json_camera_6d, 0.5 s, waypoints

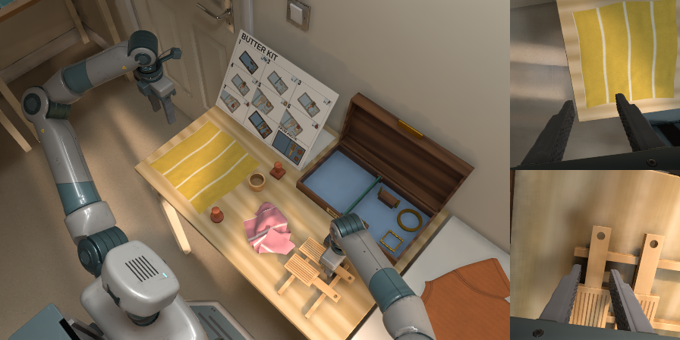R 231 280 1269, 2 52 85, -66 65 -38, 41. L -276 -172 1315, 2 52 85, 71 59 -38, 60. Base. Camera 1259, -2 -52 -85
{"right": {"position": [0.231, 0.280, 1.269], "rotation": [0.751, 0.555, -0.359, -0.660, 0.650, -0.376], "gripper": 0.041}, "left": {"position": [-0.276, -0.172, 1.315], "rotation": [0.700, -0.617, 0.360, 0.714, 0.589, -0.379], "gripper": 0.060}, "base": [0.000, 0.000, 0.000]}

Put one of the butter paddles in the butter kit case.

{"right": {"position": [0.231, 0.280, 1.269], "rotation": [0.752, 0.555, -0.356, -0.659, 0.648, -0.382], "gripper": 0.005}, "left": {"position": [-0.277, -0.172, 1.315], "rotation": [0.700, -0.617, 0.360, 0.714, 0.589, -0.379], "gripper": 0.060}, "base": [0.000, 0.000, -0.001]}
